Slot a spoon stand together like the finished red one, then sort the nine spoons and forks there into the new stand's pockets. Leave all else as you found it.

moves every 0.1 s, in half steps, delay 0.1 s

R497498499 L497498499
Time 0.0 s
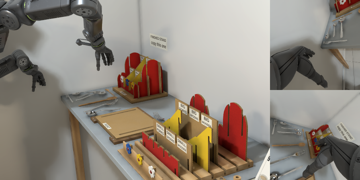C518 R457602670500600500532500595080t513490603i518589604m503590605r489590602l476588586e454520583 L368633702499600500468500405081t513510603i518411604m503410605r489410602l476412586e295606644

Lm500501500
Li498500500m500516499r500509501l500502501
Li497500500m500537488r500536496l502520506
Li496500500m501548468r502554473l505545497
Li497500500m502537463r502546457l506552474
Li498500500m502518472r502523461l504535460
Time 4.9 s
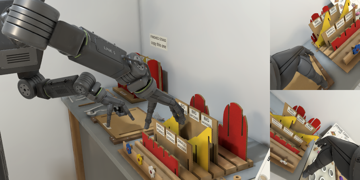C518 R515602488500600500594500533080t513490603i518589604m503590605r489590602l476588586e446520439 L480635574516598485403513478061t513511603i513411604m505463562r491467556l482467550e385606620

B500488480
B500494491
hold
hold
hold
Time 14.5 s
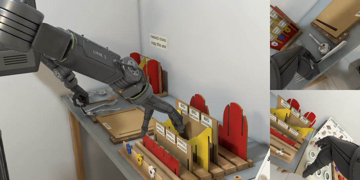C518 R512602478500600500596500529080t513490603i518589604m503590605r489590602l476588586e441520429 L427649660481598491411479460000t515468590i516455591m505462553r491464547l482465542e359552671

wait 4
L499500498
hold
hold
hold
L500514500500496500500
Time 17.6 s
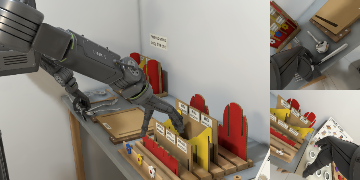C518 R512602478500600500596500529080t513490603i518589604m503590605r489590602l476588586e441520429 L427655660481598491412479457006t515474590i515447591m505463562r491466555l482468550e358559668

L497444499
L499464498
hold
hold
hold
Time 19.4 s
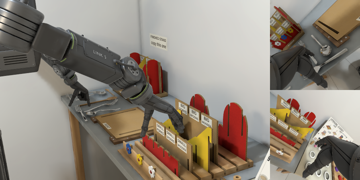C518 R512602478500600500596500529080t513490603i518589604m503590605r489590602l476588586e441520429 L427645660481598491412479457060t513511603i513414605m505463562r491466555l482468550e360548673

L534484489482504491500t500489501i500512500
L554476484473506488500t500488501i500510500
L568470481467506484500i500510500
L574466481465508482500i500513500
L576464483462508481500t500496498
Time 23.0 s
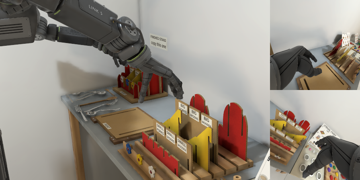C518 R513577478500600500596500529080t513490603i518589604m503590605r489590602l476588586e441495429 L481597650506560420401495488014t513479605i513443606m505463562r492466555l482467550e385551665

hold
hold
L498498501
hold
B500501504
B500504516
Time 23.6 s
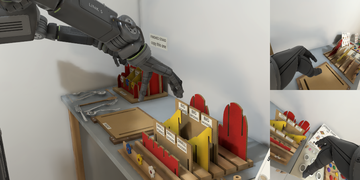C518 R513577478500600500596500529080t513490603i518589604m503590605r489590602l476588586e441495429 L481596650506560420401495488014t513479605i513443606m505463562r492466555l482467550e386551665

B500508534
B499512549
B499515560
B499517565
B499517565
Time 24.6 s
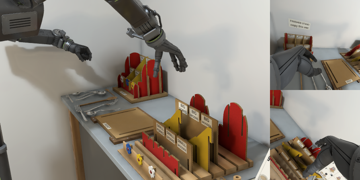C518 R523577536500600500580500560080t513490603i518589604m503590605r489590602l476588586e472494465 L434597688533559427411495455014t513479605i513443606m505463562r492466555l482467550e341551669

hold
hold
hold
hold
hold
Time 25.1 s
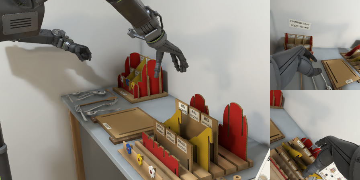C518 R523577536500600500580500560080t513490603i518589604m503590605r489590602l476588586e472494466 L435596687533560427411495455014t513479605i513443606m505463562r492466555l482467550e340551669

hold
Ri501500500r500489501l500497502
Rm501500500r500467495l501480506
Ri502500500m502500500r501448474l505453495
Rr502455458l506448471
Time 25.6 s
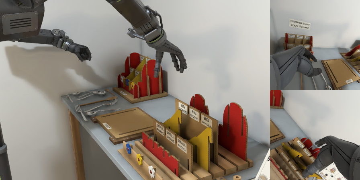C518 R523577536500600500580500560080t513490603i518589604m503590605r489578603l476583588e472494466 L435596687533560427411495455014t513479605i513443606m505463562r492466555l482467550e340551669

Rr502476459l504465461
Rr500495476l501490468
Rr500500491l500500486
Rt500501500i500497501m500499500r500500497l501501495
R513512508501498496500t500506501i500491501m500493500
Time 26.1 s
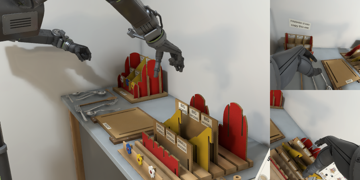C518 R523577536500600500580500560080t513489603i520589604m505590605r491534557l482533552e472494466 L435596687533560427411495455014t513479605i513443606m505463562r492466555l482467550e340551669

R536528520501494489500t500511501i500486501m500488500
R557546538502496487500t500515501i500488500m500488500
R570556550504500486500t500513500i500490500m500488500
R574558562504506488500t500512500i500489500m500488500
R574554570504514492500t500513500i500488500m500488500
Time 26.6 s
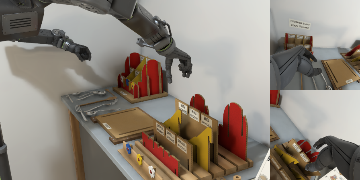C518 R534585543507600501579494561055t513505604i520572605m505574605r491533555l482533550e477507469 L435596687533560427411495455014t513479605i513443606m505463562r492466555l482467550e340551669

R574546576505522496500t500512500i500489500m500488500
R573540579506530498500t500506500i500499500m500498500
R560544566506528500500t500498500i500499500m500499500
R541554545504520499500t500502500i500498500m500497500
R520546523t500508499i500493499m500494499r500500499l500500499
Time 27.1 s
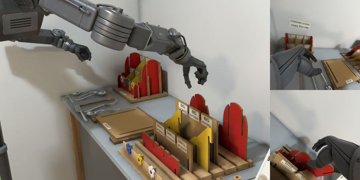C518 R549596559508600504588491546036t513515605i520563606m505565605r491533555l482533550e484532484 L435597687533560427411495455014t513479605i513443606m505463562r492466555l482467550e340551669

R507526508t500501500i500498500m500499500r500501500
Rt500502500i500498500m500499500
Rt500499500i500501500m500499500r500500501l500500501
Rl500500501
Ri500501500m500499500
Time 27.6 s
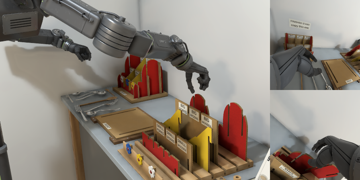C518 R551601561509600504589490544027t513519604i520559605m505560605r492534556l482533550e485538489 L435596687533560427411495455014t513479605i513443606m505463562r492466555l482467550e340551669

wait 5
R497498497
hold
hold
hold
R499512498
R499526498
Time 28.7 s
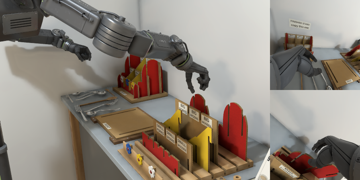C518 R551601560509600504589490544027t513519604i520560605m505560605r492534556l482533550e485538489 L435596687533560427411495455014t513479605i513443606m505463562r492466555l482467550e340551669

R499536498
R500538500t500502500i500497500m500497500
R500538500t500504500i500495500m500495500
R501532497i500495500
R499520498t500504500i500495500m500495500
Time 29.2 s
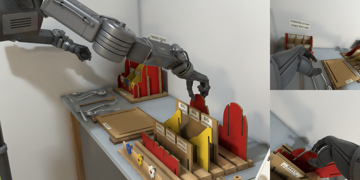C518 R552609560509600504589490544022t513522604i520556605m505556605r492534556l482533550e484541491 L435596687533560427411495455014t513479605i513443606m505463562r492466555l482467550e340551669

Rt500503500i500495500m500495500
Rt500503500i500495500m500495500
Rt500503500i500494500m500495500
Rt500504500i500494500m500495500
Ri500494500m500495500
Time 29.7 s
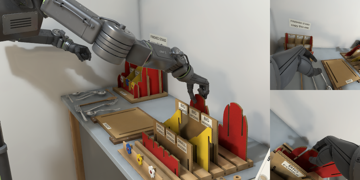C518 R552611560509600504589490544010t513526604i520549606m505549605r492534556l482533550e484543492 L435596687533560427411495455014t513479605i513443606m505463562r492466555l482467550e340551669

Rt500504500i500494500m500495500
Rt499504500m500495500
Rt500504499i499496499m500498499
Rt501516494i498491496m499494496r500500498l500500498
Rt503526487i496487493m499489492l501500498
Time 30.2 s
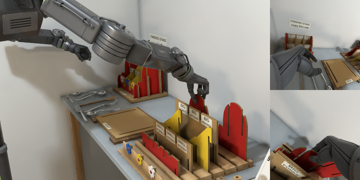C518 R552611560509600504589490544003t513528605i520544606m505544605r492534556l482533550e484543492 L435596687533560427411495455014t513479605i513443606m505463562r492466555l482467550e340551669

Rt504529485i496485492m499488492r500500497
Ri496484492m500487492l501501498
Ri499483492m500487493r500500498
Rr500500498l501500498
R497494499r500500498l500500498
R498476501
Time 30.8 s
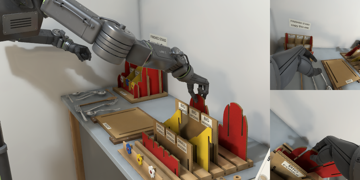C518 R552611560509600504589490544000t513531604i520544606m504544605r492534552l483533547e484543492 L435596687533560427411495455014t513479605i513443606m505463562r492466555l482467550e340551669

R496456506502498499500r500500498l500500498
R480452536502488499500e512480498
R462462570500476500500
R446472598500468500500t503527486r500501498l500501498
R440480611500464500500
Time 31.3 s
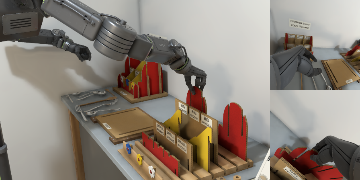C518 R550605564509599505587490547000t513531604i520544606m504544605r492533550l482533545e485540492 L435596687533560427411495455014t513479605i513443606m505463562r492466555l482467550e340551669

R436482618500462500500
R434484617500460500500
R431486614501458502500r500501499l500501500
R427486609501454502500
R424490601500454500500e515504558
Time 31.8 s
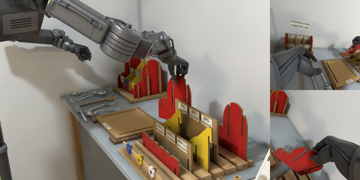C518 R535600591507600507568490572000t513531604i520544606m504544605r492535548l482534543e488544503 L435597687533560427411495455014t513479605i513443606m505463562r492466555l482467550e340551669

R423492591502454499500
R424494581502454499500
R425496572501452502500
R425498565501452502500
R424500563501454502500
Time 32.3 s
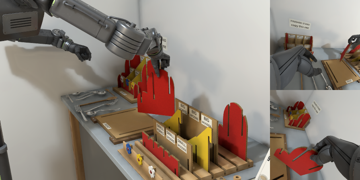C518 R520599610505599509542490590000t513531604i520544606m504544605r492535547l482535543e491545514 L435597687533560427411495455014t513479605i513443606m505463562r492466555l482467550e340551669

R424500563500454500500
R424498563500454500500
R424498563500452500500
R424500562501454502500
R424500562501454502500
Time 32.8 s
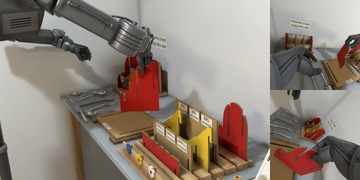C518 R501599627501600509503491600000t513531604i520544606m504544605r492535547l482535543e492546526 L435597687533560427411495455014t513479605i513443606m505463562r492466555l482467550e340551669

R424500562503454501500
R422504564502452499500
R424512562500454500500
R436524553500462500500
R450530540500474500500
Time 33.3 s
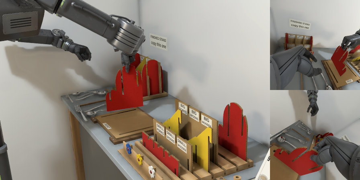C518 R484601641497600509468491594000t513531604i520544606m504544605r492535547l482535543e489547543 L435597687533560427411495455014t513479605i513443606m505463562r492466555l482467550e340551669

R470524523502486499500
hold
hold
hold
R501498496500500500500
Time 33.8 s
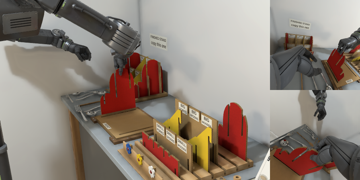C518 R478605647496600509457490590000t513531604i520544606m504544605r492535547l482535543e485549550 L435597687533560427411495455014t513479605i513443606m505463562r492466555l482467550e340551669

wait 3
R499498496
hold
R501500496
hold
hold
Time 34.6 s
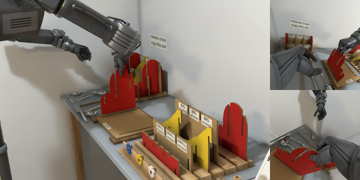C518 R478605647496600509457490590000t513531604i520544606m504544605r492535547l482535543e485549550 L435597687533560427411495455014t513479605i513443606m505463562r492466555l482467550e340551669

R499498496t502527487i496482491r499501499
hold
hold
R499498496503500501500
R499500496
R499502496503498501500
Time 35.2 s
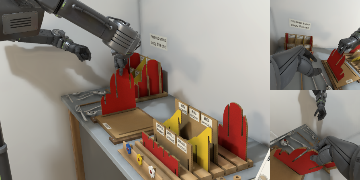C518 R478605646496600509457490590000t512531604i519543605m504544605r491536547l482535543e485549550 L435597687533560427411495455014t513479605i513443606m505463562r492466555l482467550e340551669

R499502496503498501500e501498502
hold
R499502498
R499508498
R499516498
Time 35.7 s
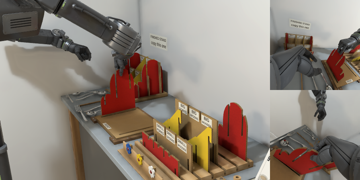C518 R478606646495599511456488589000t512531604i519543605m504544605r491536547l482535543e485549550 L435597687533560427411495455014t513479605i513443606m505463562r492466555l482467550e340551669

R499522496
R499524496
R499520496
R501524496
hold
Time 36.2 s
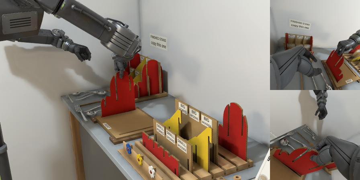C518 R477609647495599511456488589000t511531604i519543605m504544605r491536547l482535543e484550551 L434596687533560427411495455014t513479605i513443606m505463562r492466555l482467550e340551669

Rt505528486i497484492
hold
hold
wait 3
R502510493
R500500494
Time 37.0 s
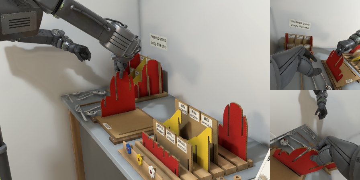C518 R477609647495599512456488589000t512531604i519543605m504544604r491536547l482535543e484551551 L434596687533560427411495455014t513479605i513443606m505463562r492466555l482467550e340551669

R500500494
hold
hold
hold
Rt502515495i499492497m500493497
